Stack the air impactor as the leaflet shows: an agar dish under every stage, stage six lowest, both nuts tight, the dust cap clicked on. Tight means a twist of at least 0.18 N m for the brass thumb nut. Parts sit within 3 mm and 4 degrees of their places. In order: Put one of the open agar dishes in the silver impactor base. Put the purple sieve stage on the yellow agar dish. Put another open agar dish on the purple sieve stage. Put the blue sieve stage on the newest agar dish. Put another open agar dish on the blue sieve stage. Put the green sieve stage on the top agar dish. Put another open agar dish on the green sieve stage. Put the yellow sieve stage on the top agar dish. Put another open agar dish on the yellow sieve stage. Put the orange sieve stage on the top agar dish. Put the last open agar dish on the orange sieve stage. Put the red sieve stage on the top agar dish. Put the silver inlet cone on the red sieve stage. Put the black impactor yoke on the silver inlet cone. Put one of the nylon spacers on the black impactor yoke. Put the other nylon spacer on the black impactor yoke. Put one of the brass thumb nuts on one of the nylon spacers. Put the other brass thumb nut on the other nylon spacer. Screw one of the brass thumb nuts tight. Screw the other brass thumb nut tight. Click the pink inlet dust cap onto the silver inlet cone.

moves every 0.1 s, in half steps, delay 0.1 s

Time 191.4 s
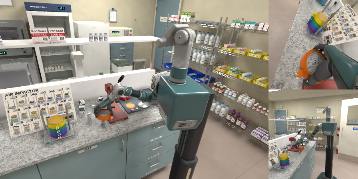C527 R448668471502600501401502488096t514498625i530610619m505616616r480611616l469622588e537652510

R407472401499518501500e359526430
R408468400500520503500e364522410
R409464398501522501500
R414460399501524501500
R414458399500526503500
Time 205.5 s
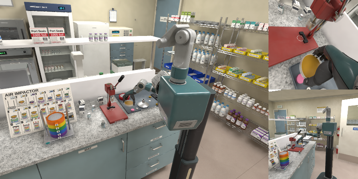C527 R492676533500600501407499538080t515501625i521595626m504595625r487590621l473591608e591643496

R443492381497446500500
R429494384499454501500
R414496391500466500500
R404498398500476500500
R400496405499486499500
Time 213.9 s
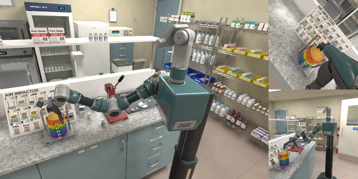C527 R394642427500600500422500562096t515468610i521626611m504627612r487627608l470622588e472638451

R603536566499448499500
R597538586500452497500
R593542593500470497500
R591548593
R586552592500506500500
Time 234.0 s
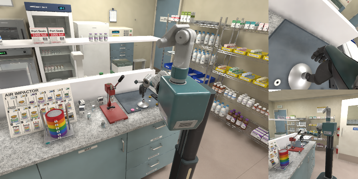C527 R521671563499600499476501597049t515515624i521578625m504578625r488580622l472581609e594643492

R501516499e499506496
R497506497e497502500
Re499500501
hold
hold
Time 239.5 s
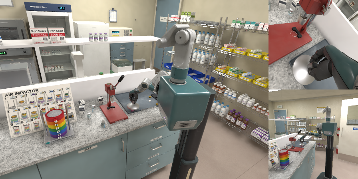C527 R500672531501600501417500557016t516532624i522561625m504564625r488557622l472559609e596643490

R416490391499452501500
R416486391500456500500
R416482394500460500500
R414478397497466500500
R412476398497470500500
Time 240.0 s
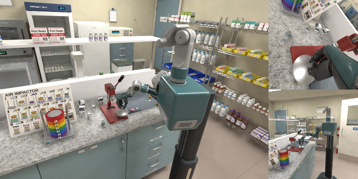C527 R478669504500600501401500517016t516532624i522561625m504564625r488557622l472559609e581645504

R408472402499474501500
R405470405500480500500
R403468411500484500500
R400464414499488501500
R398460418e348498484
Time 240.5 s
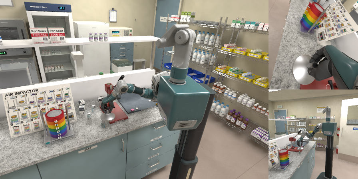C527 R454662479501600501400501494016t516532624i522561625m504564625r488557622l472559609e545646516

R397458419e351494470
R400456419499504501500
R403452419499510501500
R408448414499516501500t500519494m500489496
R412446412501524501500
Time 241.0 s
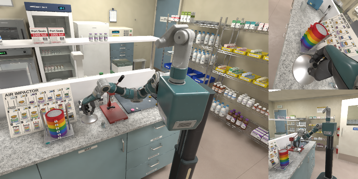C527 R426652458501600500400501495016t516532624i522561625m504564625r488557622l472559609e505645506

R419442408501534501500
R426438406500542503500
R432434409500548503500
R434436419501552501500
R433442446501550501500
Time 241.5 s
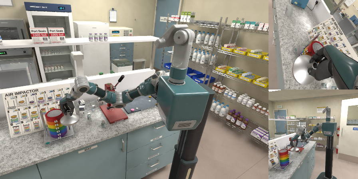C527 R403635432500600500405500533015t515532624i522561625m503564626r488557622l472559609e471633469

R429454481501544501500
R430472532499530501500
R435490570499516501500
R445504588
R453510583
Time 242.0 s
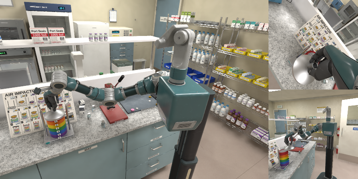C527 R385627435501600500419501558015t515532624i522561625m504564626r488557622l472559609e464622462

R466518564
R477522547
R489522528
R496516513
R500508503t501519493i499491497m501489495
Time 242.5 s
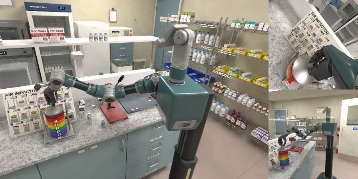C527 R376632451501600500419501558015t515532624i522561625m503564626r488557622l472559609e464621468

hold
hold
hold
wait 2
R507496498
R508496500
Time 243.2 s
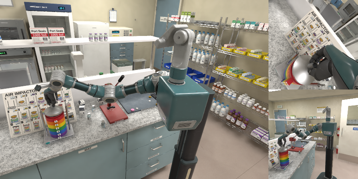C527 R376633451500600500419500558015t515532624i522561625m504564626r488557622l472559609e465622468

hold
R504498499
hold
hold
R501500496503500500500
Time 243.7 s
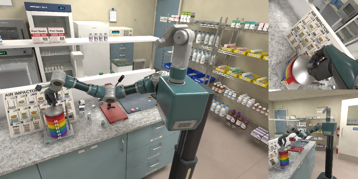C527 R377633451500600500419500558015t515532624i522561625m504564626r488557622l472559609e465622469

R501504493506500497500
R500506492506500497500
R500506494503500497500
R503506497501500499500m501488494
R504504499
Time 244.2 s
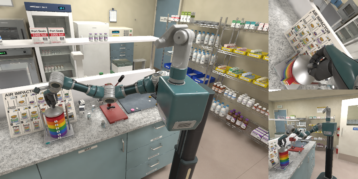C527 R376635450502600503419500558015t515532624i522561625m504564625r488557622l472559609e464621467

R504506499
R503504497
R503504497
R503504497
R504504499
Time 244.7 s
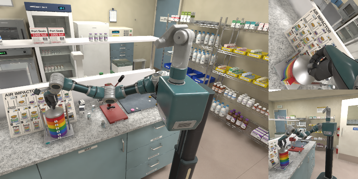C527 R376637450503600503419500558015t515532624i522561625m504564625r488557622l472559609e465622467

R504504499
hold
hold
R503498497
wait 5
Rt501510497i499495498m501493497
Rt500501500i500499500m500499500
Rt500499500i500501500m500501500r500501500l500501500
Rt500499500i500502500m500502500r500502500l500502500
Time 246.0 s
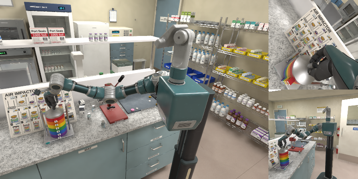C527 R376637450502600503419500558018t515531624i521562625m504565625r488557622l472559609e465622467

Rt500499500i500502500m500502500r500503500l500503500
Rt500498500i500503500m500502500r500504500l500504500
Rt500491500i500508500m500507500r500512500l499511500
R503498500t500486500i500514500m500512500r500517500l500515501
Rt500486500i500514501m500512500l500513500
Rr500511500l501511500
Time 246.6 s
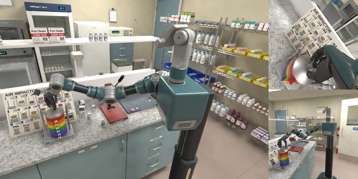C527 R376637450502600503419500558044t515518624i522576625m504577625r488575622l472576610e465623467

Rr500506500l501507499
hold
hold
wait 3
R504492499
R507480498
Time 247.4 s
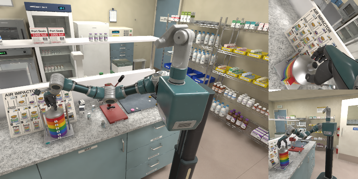C527 R376637451502600503419500558052t515513624i522580626m504580625r488581622l473583609e465622467

R520474508
R543476522
R567494537
R586522550
R598546557
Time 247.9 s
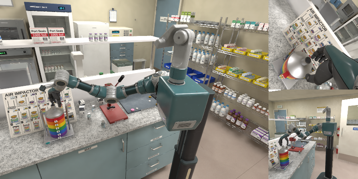C527 R384633455502600503419500558052t515513624i522580626m504580625r488581622l473583609e468626473

R603560558499502499500
R603564558
R604566556499504499500e594550578
R604564556500508500500
R607560556501510499500
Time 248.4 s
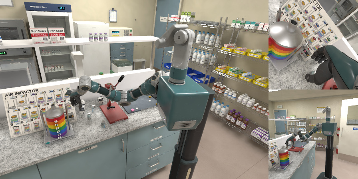C527 R410648470501600502420500559052t515513624i522580626m504580625r488581622l473583609e489643493

R610554556500514497500
R611550555499518499500
R614546555500524500500
R618542553501528499500
R620536555501532499500
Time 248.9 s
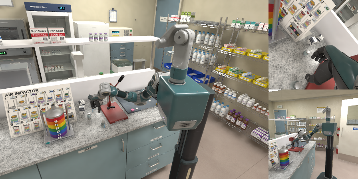C527 R438662485501600501429500570052t515513624i522580626m504580625r488581622l473583609e519650508

R618532556501536499500e619502518
R618528559500540500500e620498508
R616524565500540500500e623496497
R613520570501540499500e623494485
R609516578501542499500e617490477
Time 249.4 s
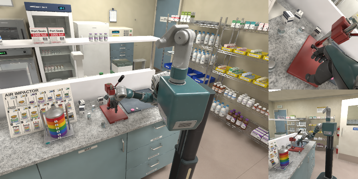C527 R468670500501600500454500589052t515513624i522580626m504580625r488581622l473583609e551651511

R604512585501544499500e610488470
R600510589501542499500e597486466
R596506593501542499500e583486466
R591504599501542499500e567486468
R589502601503544500500e550488471
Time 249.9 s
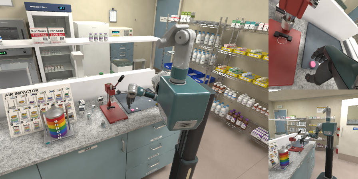C527 R495673523501600500490501599052t515513624i522580626m504580625r488581622l473583609e578648503

R588500599501544501500e539492477
R588500599500544500500e527494484
R588500599501544499500e515494490
R588500596503546500500e508496497
R589500595503548500500e501496504
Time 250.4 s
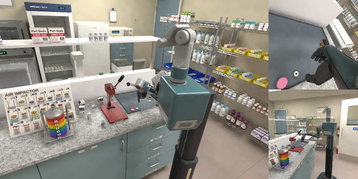C527 R521673553500600499533501594052t515513624i522580626m504580625r488581622l473583609e588645497

R590500593501548499500e493494513
R590500593501550499500e488492521
R592502592503550500500e483492529
R589506589504550499500e478490534
R583514581503546497500e474488536
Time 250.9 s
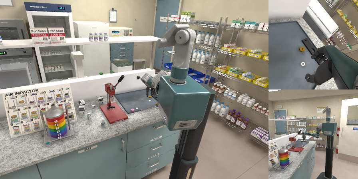C527 R545674578499600499571501571052t515513624i522580626m504580625r488581622l473583609e585643502

R570522571501540499500e469488534
R555530553501532499500e472492529
R537538536501522499500
R523538519501514499500
R507528507
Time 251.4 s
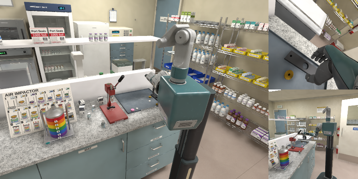C527 R560680593499600499588501548052t515513624i522580626m504580625r488581622l473583609e580642507

R500516500
R499506499501500499500
hold
hold
hold
hold
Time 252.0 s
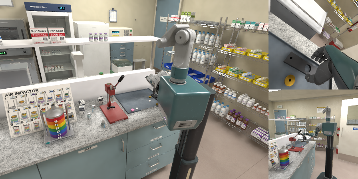C527 R561685594500600500589500546052t515513624i522580626m504580625r488581622l473583609e579643508

hold
R494500494
hold
hold
R499498499
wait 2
R494506497
R493514499
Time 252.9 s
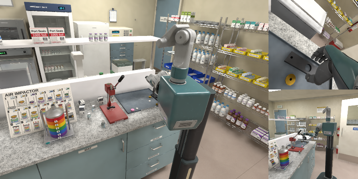C527 R561685594500600500589500546052t515513624i522580626m504580625r488581622l473583609e578643508

R492522500
R493526502501502499500
R496524499
R497514497
R499506496
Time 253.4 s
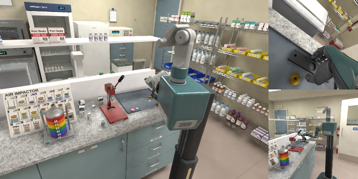C527 R559691595500600500589500545052t515513624i522580626m504580625r488581622l473583609e576644508

R500504497
hold
Rm500503500
Rt500504500i499497499m500498500r500497500l500496500
Rt500506500i499491499m500495500r500492500l500494500
Ri500495500m500491501r500489500l500494500
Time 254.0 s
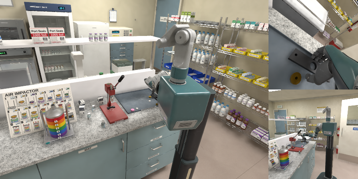C527 R559691595501600500589499545048t515515624i521578625m504578624r488579622l473581609e576645508

Rt500504500i500496500m500502501r500495500l500494500
Rt500504500i500496500r500496500l500495500
Rt500502500i500498500m500499500r500499500l500494500
Rt500510498i500495499m500495499
Rt501517496i500492498m500492499r500497499
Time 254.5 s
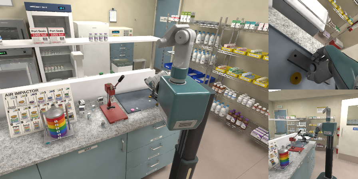C527 R559692595500600500589499545039t515519625i521572625m504574625r487572622l472571609e576645508

R500496497t501519496i500491498
R497486497t501519496i500489498m500493499r500496499l500498500
R497476497r500497499l500497500
R497470497l500498500
R500474497t500519495
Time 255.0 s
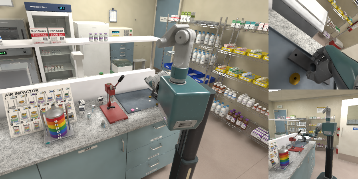C527 R559688594500600500589500545035t516521624i521571625m504571626r487570621l472568609e577644508

R499484499
hold
hold
Rt500518496
hold
R496510496
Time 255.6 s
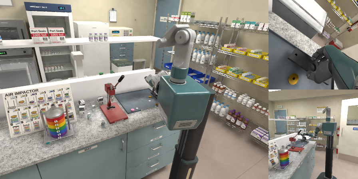C527 R559686595500600500589500545035t516521624i521571625m504571626r487570621l472568609e577644508

R494520494
R494524494t499517496i499490498r500499500
R494520494
hold
Rm501494498
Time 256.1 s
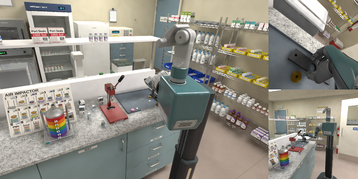C527 R558691594500600500589500545035t515521624i521571625m504571626r487570621l472568609e575645507

R499498499
hold
Rt500512498i500493499m500495499
R500500497t500504500i500498500m500498500r500499500
R500502497t500499500i500501500m500501500r500501500
Rt500499500i500502500m500502500r500502500l500502500
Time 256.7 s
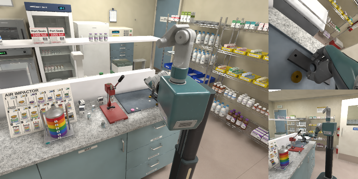C527 R558691594500600500589500545037t515520625i521571626m504571626r487570621l472568609e575645507

R500504497t500499500i500502500m500503500r500503500l500503500
Rt500499500i500503500m500503500r500503500l500504500
Rt500497500i500504500m500505500r500504500l500504500
Rt500496499i500505500m500505500
Ri500505500
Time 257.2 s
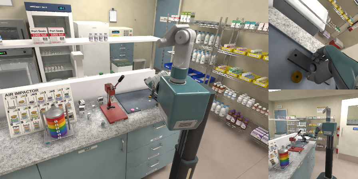C527 R558692594500600500589499545042t515517624i521575625m504575625r487575621l472572609e575645507

Rt500504500i500497500m500498500r500497500l500499500
Ri500495500m500495500r500495500
Rt500506501
Rt499500500i500495500m500496500r500497500
Rt500507499i500497499m500499499r500496500l500498500
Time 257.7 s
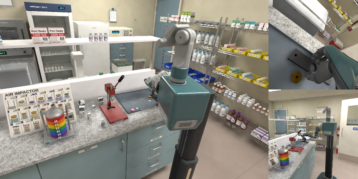C527 R559692594500600500589499545039t515519625i521573626m504572626r487572621l472572609e575645507

Rt501515497i500494499m500498499
R499500496t501521495i500492498m500497498r501498500
R499488496m500496499r501497499e504492507
R499478496t501520496i500489498m500494499l500498500
R497472497
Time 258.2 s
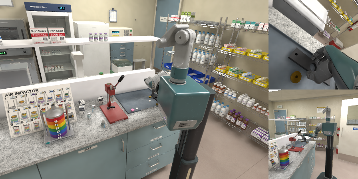C527 R559691594500600500589499545035t516522624i521572625m504572625r488571622l472570609e576645507

R497472497t500519496
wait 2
R500498497t500518496i500490498
Rt499517496
Rr500497500
hold
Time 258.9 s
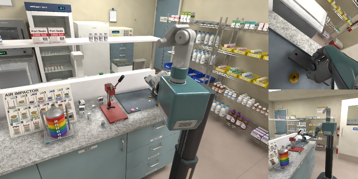C527 R559687594500600500589500545035t516522624i521572625m504571625r488570621l472568609e577644508

R496492496t499516496i499491498
R494480494500498500500
R483466480500490500500
R463456458500478500500
R440456433500468500500t500518496i500490498r500496499
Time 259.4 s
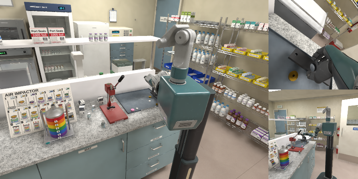C527 R557683593500600500588500548035t516521624i520572625m504571625r487570622l472568609e578643508

R421464415499458501500e528506471
R412476404499450501500e528506468
R408486400500448500500e522506471
R407490398499448499500e514508477
R408492399497450500500e508506486
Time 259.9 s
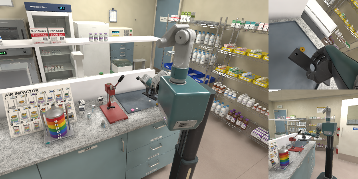C527 R537675571500600501564499577035t516521624i520572625m504571625r487570622l472568609e586645499

R408494399499452501500e501504493
R408496397499452501500e494504500
R408498397497452500500e486504509
R408498397497454500500e476506516
R407498398499454501500e468506522
